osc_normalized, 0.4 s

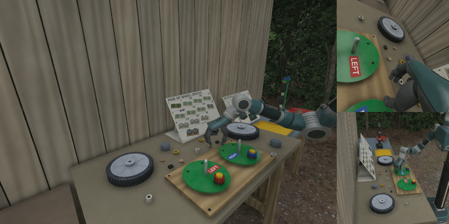R 517 51 105, 0 -1 -100, 70 71 -1, 40, tips 15 19 124, 24 74 126, 6 74 126, -10 40 66, -21 39 59. Base. Camera 78 643 501, 77 -56 -31, -60 -80 -5

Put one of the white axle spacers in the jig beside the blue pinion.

[0.517, 0.047, -0.159, 0.004, 0.002, 0.001, 0.18, 0.000, 0.000, 0.000, 0.000, 0.000, 0.000, 0.000, 0.000, 0.000, 0.000, 0.000, 0.000, 0.000, 0.000, 0.000, 0.000, 0.000, 0.000]
